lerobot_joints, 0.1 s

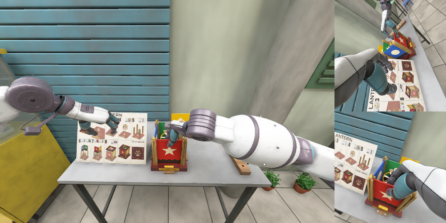R joints 100 45 -70 130 44 -79 87, 652 -11 191, 6 33 -94, 100 0 6, 0, tips 21 47 153, 34 67 154, 9 67 154. L joints 105 77 -62 125 88 -59 -27, 641 287 271, 37 14 -92, -36 93 0, 50, tips 21 -23 153, 34 -93 155, 9 -94 155. Torso joints 391. Base. Head 0 29. Camera 241 0 588, 88 0 -48, 0 -100 0
{"right_j1.pos": 99.5, "right_j2.pos": 45.0, "right_j3.pos": -70.1, "right_j4.pos": 129.7, "right_j5.pos": 43.9, "right_j6.pos": -78.9, "right_j7.pos": 86.9, "right_grip.pos": 0, "right_thumb_x.pos": 21.2, "right_thumb_y.pos": 47.4, "right_thumb_z.pos": 152.8, "right_index_x.pos": 33.7, "right_index_y.pos": 67.5, "right_index_z.pos": 154.2, "right_middle_x.pos": 9.4, "right_middle_y.pos": 66.5, "right_middle_z.pos": 154.3, "left_j1.pos": 104.8, "left_j2.pos": 76.6, "left_j3.pos": -62.5, "left_j4.pos": 125.5, "left_j5.pos": 88.2, "left_j6.pos": -59.3, "left_j7.pos": -27.3, "left_grip.pos": 42, "left_thumb_x.pos": 21.4, "left_thumb_y.pos": -22.5, "left_thumb_z.pos": 153.5, "left_index_x.pos": 33.9, "left_index_y.pos": -92.8, "left_index_z.pos": 154.6, "left_middle_x.pos": 8.9, "left_middle_y.pos": -93.6, "left_middle_z.pos": 155.0, "t1.pos": 390.6, "forward.pos": 0.0, "left.pos": 0.0, "turn_left.pos": 0.0, "pan.pos": 0.1, "tilt.pos": 28.6}

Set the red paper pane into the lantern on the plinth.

{"right_j1.pos": 99.5, "right_j2.pos": 44.9, "right_j3.pos": -70.1, "right_j4.pos": 129.7, "right_j5.pos": 43.9, "right_j6.pos": -79.0, "right_j7.pos": 86.9, "right_grip.pos": 1, "right_thumb_x.pos": 21.2, "right_thumb_y.pos": 46.4, "right_thumb_z.pos": 152.8, "right_index_x.pos": 33.6, "right_index_y.pos": 68.6, "right_index_z.pos": 154.1, "right_middle_x.pos": 9.3, "right_middle_y.pos": 67.7, "right_middle_z.pos": 154.2, "left_j1.pos": 104.8, "left_j2.pos": 76.6, "left_j3.pos": -62.5, "left_j4.pos": 125.5, "left_j5.pos": 88.2, "left_j6.pos": -59.3, "left_j7.pos": -27.3, "left_grip.pos": 43, "left_thumb_x.pos": 21.8, "left_thumb_y.pos": -22.0, "left_thumb_z.pos": 153.5, "left_index_x.pos": 33.9, "left_index_y.pos": -92.8, "left_index_z.pos": 154.5, "left_middle_x.pos": 8.9, "left_middle_y.pos": -93.6, "left_middle_z.pos": 155.0, "t1.pos": 390.6, "forward.pos": 0.1, "left.pos": 0.2, "turn_left.pos": 0.0, "pan.pos": 0.0, "tilt.pos": 28.6}
